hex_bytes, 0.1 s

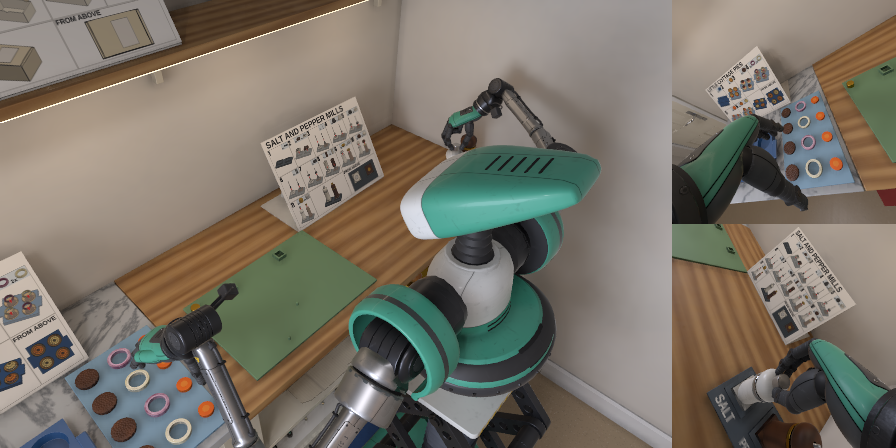R 392 852 1379, 1 100 0, -99 1 15, 18, tips 15 30 124, 24 61 125, 7 64 126, -10 40 61, -21 40 55. L -297 799 522, 0 100 0, 88 0 -47, 96, tips 15 12 123, 21 -106 124, 4 -106 125, -13 -107 122, -28 -104 102. Base. Camera 1037, 0 65 76, 100 0 0

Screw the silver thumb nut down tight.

80180880780B800A86F708008008008008008008008008008008008008038017EE800800800800800800000800800800800800800800800800800800800800800800800800800
